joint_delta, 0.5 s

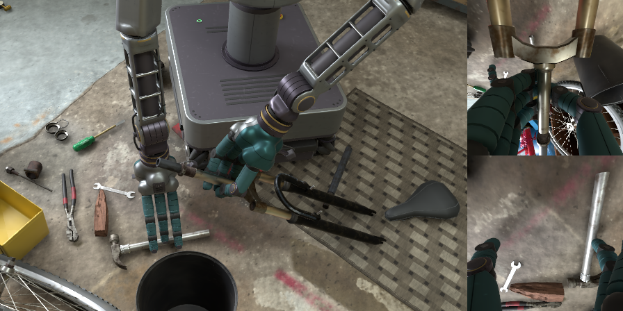R joints 42 117 -11 45 -51 7 13, 433 -375 42, 3 1 -100, 100 2 3, 202, tips 0 -120 232, 37 164 207, 0 120 233, -37 164 207. L joints 22 112 29 71 70 -16 73, 570 -211 290, 9 -50 -86, 99 -1 11, 0, tips 0 12 231, 37 -5 234, 0 -11 235, -37 -4 234. Torso joints 20. Camera 1372 -420 1402, -62 18 -76, 20 98 7

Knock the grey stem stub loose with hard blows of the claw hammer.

R534502534494413536498497t500501501i500500500m500483506r500499501 L501497501505499498503500t500482492i500505497m500511495r500510495 T501
